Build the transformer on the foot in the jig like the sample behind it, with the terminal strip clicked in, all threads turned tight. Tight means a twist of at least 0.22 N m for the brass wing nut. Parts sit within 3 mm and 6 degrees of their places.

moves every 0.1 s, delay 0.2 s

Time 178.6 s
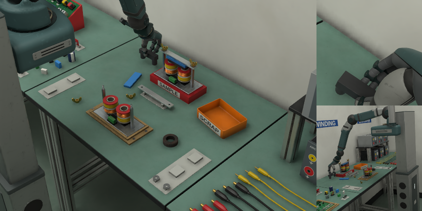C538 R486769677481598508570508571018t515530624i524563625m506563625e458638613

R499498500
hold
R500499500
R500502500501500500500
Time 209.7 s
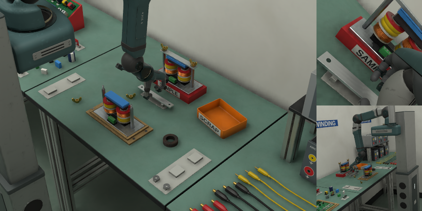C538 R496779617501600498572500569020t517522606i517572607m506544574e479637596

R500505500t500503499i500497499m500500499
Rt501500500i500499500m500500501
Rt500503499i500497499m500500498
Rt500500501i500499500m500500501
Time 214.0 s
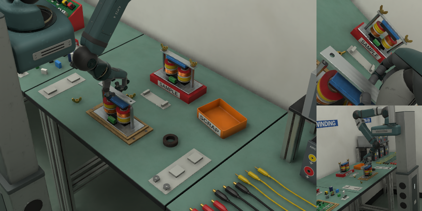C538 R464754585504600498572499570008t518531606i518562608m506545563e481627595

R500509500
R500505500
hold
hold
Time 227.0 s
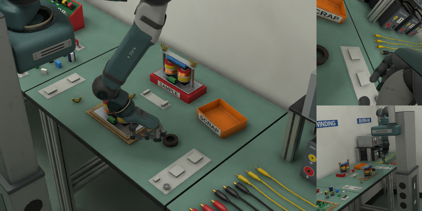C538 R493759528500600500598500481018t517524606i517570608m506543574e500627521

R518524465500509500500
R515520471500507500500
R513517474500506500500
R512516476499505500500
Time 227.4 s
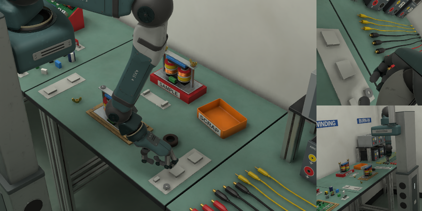C538 R502771513500600501594501467018t517524606i517570608m506543574e496634510

R507510485
R502503494500501500500
hold
hold
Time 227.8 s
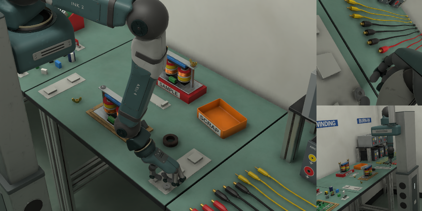C538 R506776506499600500592501462018t517524606i517570608m506543574e495637506

R499505501
R498511501
R498513501
R499512500
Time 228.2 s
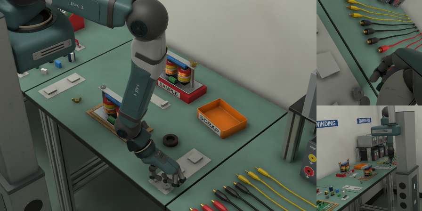C538 R506778506499600501592501461018t517524606i517570608m506543574e494639506

R500507500
hold
hold
Rt500505500i500495500
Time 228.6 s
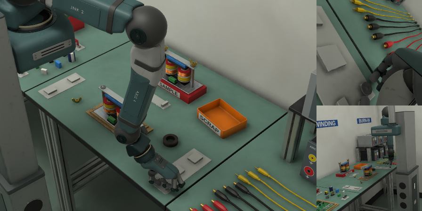C538 R505782506500600500592501461018t517524606i517570608m506543574e494642506

R500500500
hold
Ri500495500
Rt500501500i501495500
Rt500501500i500495500
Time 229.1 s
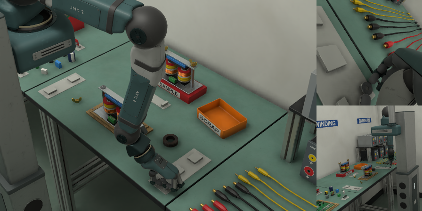C538 R506782506500600500592501461011t517528606i517566608m506543574e494642507

Rt500503500i500495500
Rt500503500i500495500
Rt500499500i500499500
Rt501501499i501498498m500500499
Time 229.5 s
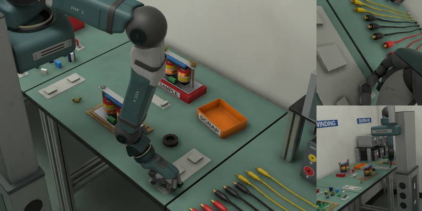C538 R506782506500600500592501461007t517530607i518561608m506543574e494642506

Rt501502498i501497497m500500497
Rt501504499i501496498
Rt500502499i500497499m500500497
Rm500500497
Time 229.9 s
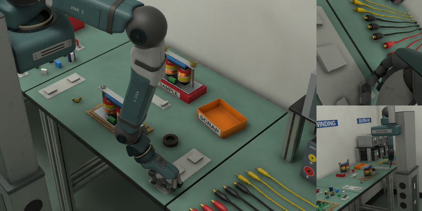C538 R506782506500600500592501461006t518531606i518560608m506544572e494642506

Rm500500497
R500499500i501496499m500500497
R500491500t500502499m500500497
R499482502i501496498
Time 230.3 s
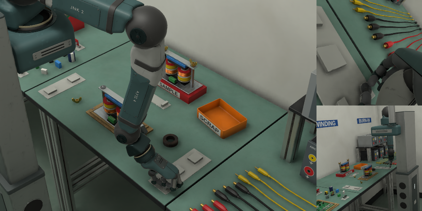C538 R506782506500600500592501461006t518531606i518561608m507544569e494642506

R496477510500497500500m500501498
R492477520500495500500
R488475532500492500500
R484474542500489500500m500500499
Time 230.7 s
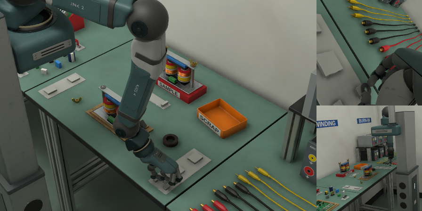C538 R504774509499600500593501464006t518531607i518561608m507544566e496634509

R482474547500487500500i501495497
R482475548500486500500
R482476548500485500500
R482477549501484500500
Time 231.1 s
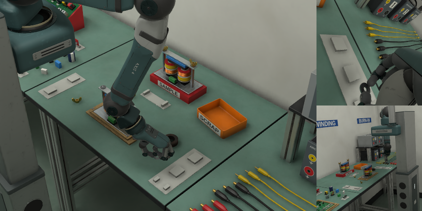C538 R497763526500600500598500480006t518531607i518561608m507544565e500627524

R481479549501483500500
R482482548500482500500
R483489544500483500500
R485496540501484500500
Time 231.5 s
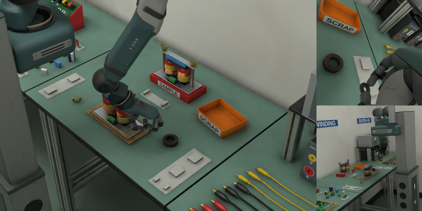C538 R488753545500600500600500504006t518531607i518561608m507544565e501622545

R485499539501484501500
R485500539500484501500
R486500535500485500500
R489500528501488500500
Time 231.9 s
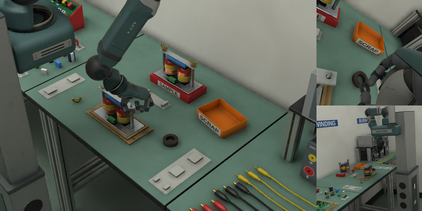C538 R481751562499600500596501528006t518531607i518561608m507544565e497621565

R494500516501494500500
hold
R499500501
hold
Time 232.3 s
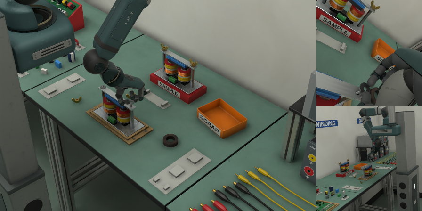C538 R478751571499600500591501541006t518531607i518561608m507544565e493622574

hold
hold
R500502499499498499500
R500504499499497498500
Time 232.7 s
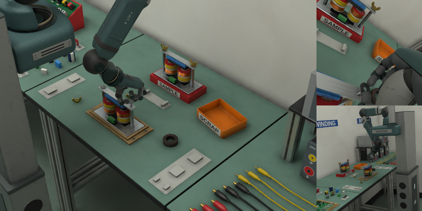C538 R477751571499600500591500541006t518531607i518561608m507544565e493622574

R501506500
R501507500500499499500
R500508499
R500508499
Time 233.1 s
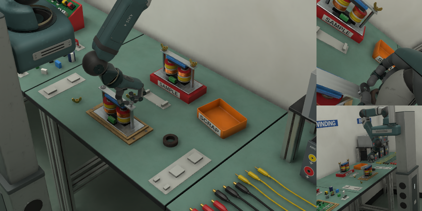C538 R478753571501600499590499544006t518531607i518561608m507544565e494625575

R500505500
hold
hold
hold
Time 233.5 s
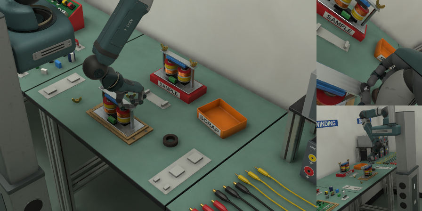C538 R478756571502600499590499544006t518531607i518561608m507544565e494627575

Rt499501499i500498499
R500499500t499500500i500499500
R500493500t500498500i500502500
R500487499t500495501i500504500
R500486499t500492500i499509500m500500502
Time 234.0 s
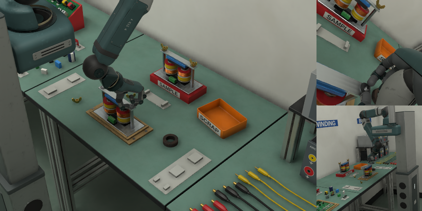C538 R478754571502600499590499544007t518530607i518561608m507544565e494626575

R500487500t500494500m500499505
R500492500t499497499i499505499m500499507
Rm500500506
Rm500500504
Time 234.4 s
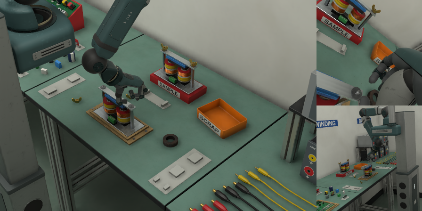C538 R478749571502600499590499544017t518524607i517569608m507543569e493621574

Rm500500503
hold
Rt501498504i499504506
Rt501489514i498515515
Rt501476518i498528517
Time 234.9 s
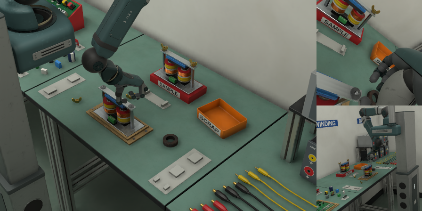C538 R478749571502600499590499544017t517524606i517570607m507543574e493621574

Rt498470513i499530510
Rt500474504
Rt498485499i501509499
hold
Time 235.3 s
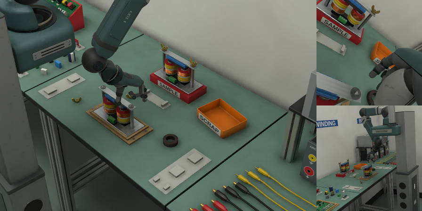C538 R478749571502600499590499544059t517498625i515601625m507543574e493621574

Rt498498499
R499500501500499500500t499509501i500495501
R492498507500496500500t499516501i499487501
R483495515501492500500t500515501i500487501
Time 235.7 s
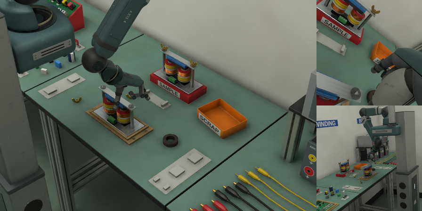C538 R477749571502600499590499544070t516489623i516604624m507543574e493621575

R473493523501488500500t500512500
R467492529502485501500t500513500i500492499
R464494532502484501500t500514500i500490500
R463496532503483501500t500513500i500489500
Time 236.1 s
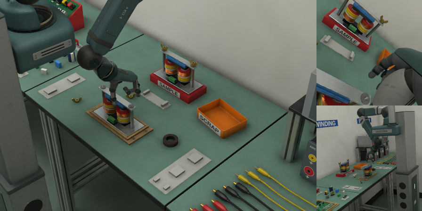C538 R469747578502600500583499556046t515506624i515590626m507543574e485621588

R463499533503483502500t500510500i500488500
R463501533503483502500t500509500i500488500
R465504531503484502500t500508500i500487500
R468508528502486503500t500499500i500497500
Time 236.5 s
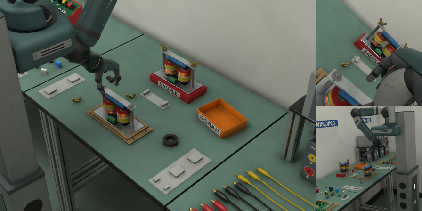C538 R453746591499600504566498575025t515520624i515576626m507543574e467622607

R473515523502489502500t500505499i500493499m500500499
R478521519502491502500t500500499i500497500m499500500
R479527519501491502500t500506499i500493499m500500499
R477530520501490502500t500502500i500499500m500500501
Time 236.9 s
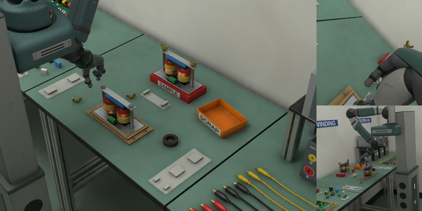C538 R441751602495600506551497586015t515525624i515567625m507543574e451626617

R477530519501490501500t500502500i500497499m500501500
R479528518501491501500t500500501i500502500m500500501
R482524516500493501500t500501500i500497500m500500499
R484520514500494501500t501506499i501493499m500500497
